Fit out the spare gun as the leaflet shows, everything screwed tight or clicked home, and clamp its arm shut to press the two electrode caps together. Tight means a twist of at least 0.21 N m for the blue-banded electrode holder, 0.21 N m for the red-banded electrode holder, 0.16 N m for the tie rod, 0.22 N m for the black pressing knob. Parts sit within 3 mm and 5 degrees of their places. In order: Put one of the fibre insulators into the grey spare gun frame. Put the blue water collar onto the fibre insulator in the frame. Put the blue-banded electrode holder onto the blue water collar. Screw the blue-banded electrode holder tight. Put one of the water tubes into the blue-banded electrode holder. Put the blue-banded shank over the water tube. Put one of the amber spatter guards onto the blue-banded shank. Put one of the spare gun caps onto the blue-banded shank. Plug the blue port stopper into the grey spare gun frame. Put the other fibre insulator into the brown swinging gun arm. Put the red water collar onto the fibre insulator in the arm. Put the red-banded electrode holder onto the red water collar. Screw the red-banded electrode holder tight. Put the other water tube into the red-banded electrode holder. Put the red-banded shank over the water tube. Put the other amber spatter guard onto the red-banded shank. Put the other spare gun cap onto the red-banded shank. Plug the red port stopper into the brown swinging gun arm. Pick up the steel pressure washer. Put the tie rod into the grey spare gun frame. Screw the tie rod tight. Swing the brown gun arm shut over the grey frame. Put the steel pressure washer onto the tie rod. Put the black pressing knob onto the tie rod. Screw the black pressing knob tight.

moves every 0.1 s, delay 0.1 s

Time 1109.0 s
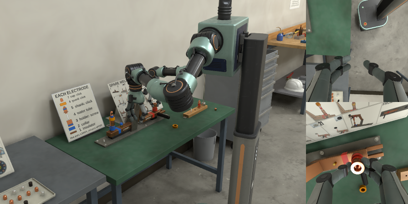C521 R503704778500600500590500543019t500481645i512518646m488516647e570628738 L481653604502600501575499434029t500524645i512478646m488478646e523599537

R501499502501560500500
R501499501501546500500
R501499501500523500500
Rt500519492i500487495m500486494
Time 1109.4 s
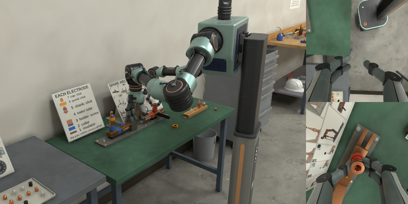C521 R503704778500600500596500471019t500481645i512518646m488516647e569628738 L481653604502600501575499434029t500524645i512478646m488478646e523599537

Rt500515494i500490497m500489496
hold
Rt500508497i500494498m500494498
Rt500501500i500499500m500499500
Rt500499500i500501500m500501500
Rt500497500i500502500m500502500
R502500501t500496499i500503499m500503499
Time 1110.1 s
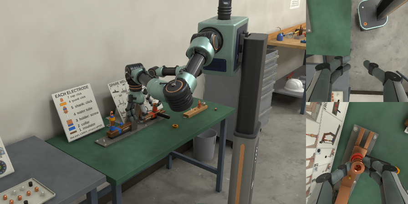C521 R503704778500600500595500469023t500479646i512520647m488519647e569627738 L481653604502600501575499434029t500524645i512478646m488478646e523599537

Rt500493499i500506499m500508499
Rt500495500i500507500m500508499
Ri500504501
Rm500502500
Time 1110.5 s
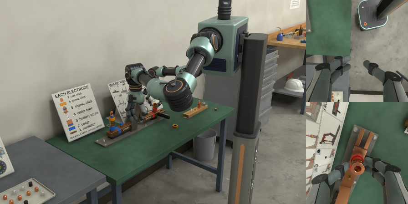C521 R503704779500600500595500469036t500473645i512526646m488526646e570627738 L481653604502600501575499434029t500524645i512478646m488478646e523599537

hold
R501499499500487500500
R501499500500464500500
R501499500500447501500
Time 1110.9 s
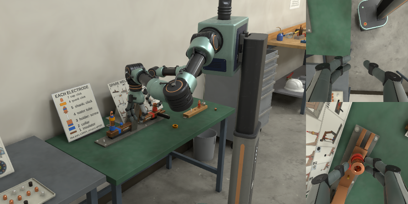C521 R503704779500600500600500492036t500473645i512526647m488527646e569627738 L481653604502600501575499434029t500524645i512478646m488478646e523599537

R501499500500441501500
R502499500500440500500
R501499500500442500500
R501499500500441500500
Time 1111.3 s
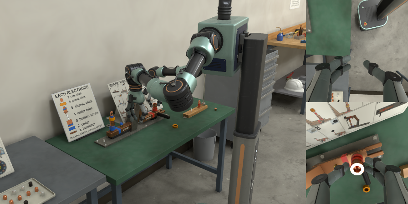C521 R503704779500600500572500570036t500473645i512526647m488527646e570628738 L481653604502600501575499434029t500524645i512478646m488478646e523599537

R501499500500440500500
R501499500500441500500
R501499500500441500500
R501499500500441500500
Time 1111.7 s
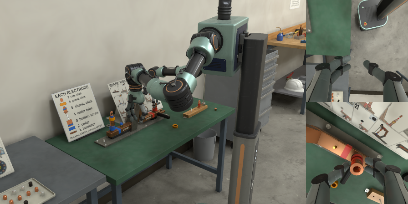C521 R503704779500600500493500600036t500473645i512526647m488527646e570628738 L481653604502600501575499434029t500524645i512478646m488478646e523599537

R502499500499440500500
R502499500499441500500
R501499500500441500500
R501499500500441500500
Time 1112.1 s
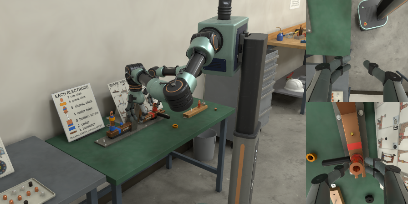C521 R503704779500600500419500558036t500473645i512526647m488527646e570628738 L481653604502600501575499434029t500524645i512478646m488478646e523599537

R501499500500441500500
R501499500500441500500
R502499500500441500500
R502499500500440500500
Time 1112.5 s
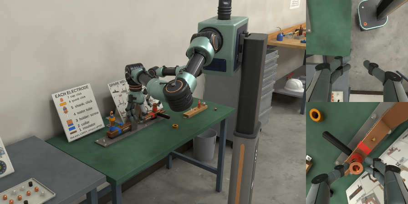C521 R503704779500600500403500477036t500473645i512526647m488527646e570628738 L481653604502600501575499434029t500524645i512478646m488478646e523599537

R501499500499440500500
R501499500499441500500
R501499500500441500500
R502499500500440501500
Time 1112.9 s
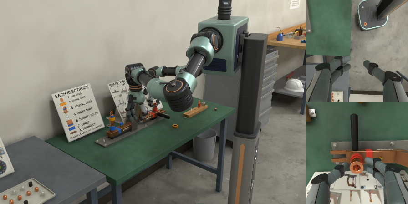C521 R503704779500600500455500411036t500473645i512526647m488527646e570628738 L481653604502600501575499434029t500524645i512478646m488478646e523599537

R501499500500440501500
R501499500500441500500
R501499500500441500500
R501499500500454500500
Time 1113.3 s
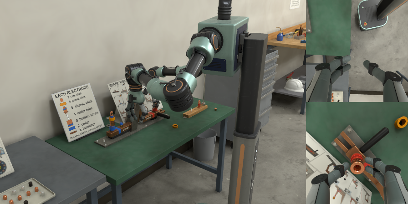C521 R503704779500600500538500407036t500473645i512526647m488527646e570628738 L481653604502600501575499434029t500524645i512478646m488478646e523599537

R502499500500475500500
R501499500
hold
hold
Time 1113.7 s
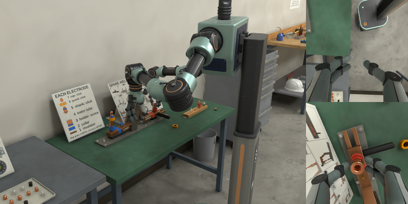C521 R503704779500600500557500418036t500473645i512526647m488527646e570628738 L481653604502600501575499434029t500524645i512478646m488478646e523599537

Rt500505500i500494499m500496500
hold
Ri500494500m500496500
Rt500505500i500495500m500496500
Rt500505500i500496500m500496500
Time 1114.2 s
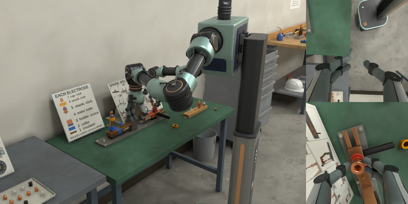C521 R503704779500600500557500418027t500478645i512521647m488523646e570628738 L481653604502600501575499434029t500524645i512478646m488478646e523599537

Ri500498500m500496500
Rt500499500i500500499m500496500
Rt500501500i500499500m500501500
Rt500513495i500490497m500492497
Rt500525489i500481494m500484494
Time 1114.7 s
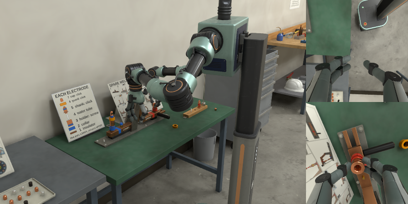C521 R503704779500600500557500418024t500479646i512520647m488520647e570628738 L481653604502600501575499434029t500524645i512478646m488478646e523599537

Ri500482493m500483494
Rt500524489i500482493m500483494
R502499499500512500500i500482493
R502499499500535500500
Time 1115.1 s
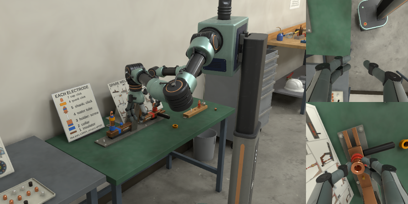C521 R503704779500600500556500417019t500482645i512518646m488518646e569627738 L481653604502600501575499434029t500524645i512478646m488478646e523599537

R501499499500551500500
R501499499500557500500t500526487i500480492m500481493
R501499499501557501500t500529485i500478491m500479492
R501499499501557501500t500531483i500476489m500478490
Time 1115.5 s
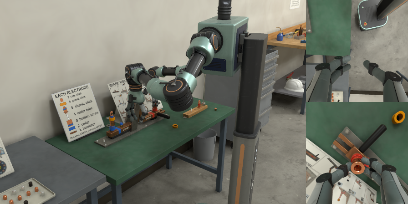C521 R503704779500600500486500401019t500482645i512517646m488517646e570628738 L481653604502600501575499434029t500524645i512478646m488478646e523599537

R500499499500557500500
R500499499500557500500i500477490
R500499499500558500500m500479491
R500499499500557501500
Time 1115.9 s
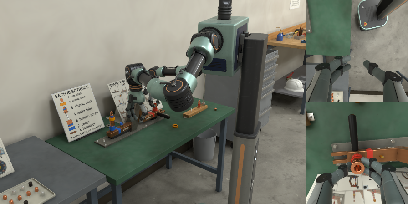C521 R504704779501600500418501443018t500482645i512517646m488517645e570628738 L481653604502600501575499434029t500524645i512478646m488478646e523599537

R499499499500557501500
R499499500500556500500
R499499500500558500500
R499499500501558500500
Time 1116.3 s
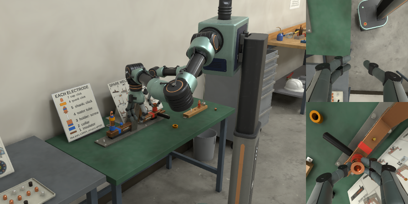C521 R504704779500600500403501523018t500482645i512517646m488517645e570628738 L481653604502600501575499434029t500524645i512478646m488478646e523600537

R499499500501557500500
R499499501500557501500
R499499501500558501500
R499499501500557500500
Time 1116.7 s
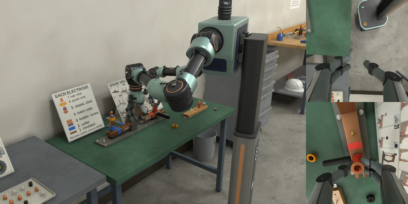C521 R504704778500600500451500587018t500482645i512517646m488517645e570628738 L481653604502600501575499434029t500524645i512478646m488478646e523600537

R499499501500558500500
R499499502501558500500
R499499502501558500500
R500499502500558500500
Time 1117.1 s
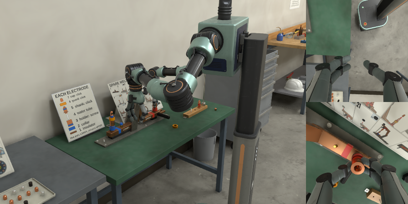C521 R504705778500600500533500595018t500482645i512517646m488517646e570628738 L481653604502600501575499434029t500524645i512478646m488478646e523600537

R500499502500557501500
R500499502500558501500
R501499502500551500500
R501499502500539500500
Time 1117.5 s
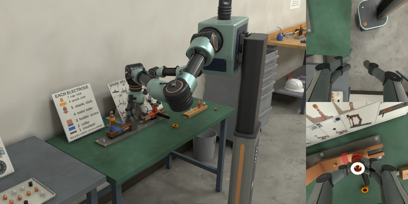C521 R503705778500600500591500540018t500482645i512517646m488517646e570628738 L481653604502600501575499434029t500524645i512478646m488478646e523599537

R501499501500531500500
R502499500500528500500
R502499500500527500500m500476490
R502499500500528500500
